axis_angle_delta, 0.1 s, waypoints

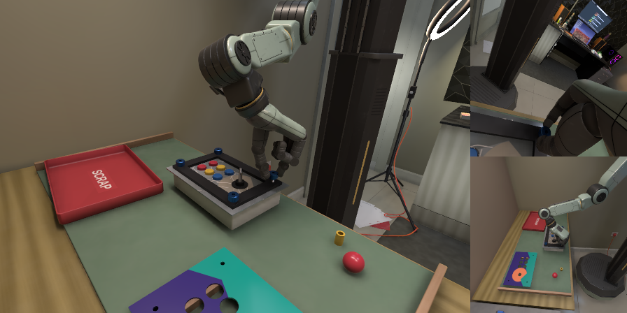R 377 386 900, 0 1 -100, -100 -7 0, 7, tips 20 38 149, 22 73 151, 8 54 76, -13 51 68. Base. Camera 608 860 1166, -26 -87 -41, -96 27 3

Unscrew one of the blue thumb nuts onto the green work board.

position: 0.0 -0.1 0.4; rotation: -0.75 0.17 0.64 0.5; gripper: 0.0; thumb: 0.1 0.8 -0.2; index: 0.1 -0.9 -0.3; middle: 0.0 0.0 0.0; ring: 0.0 -0.1 0.0
base: 0.0 0.0 0.0
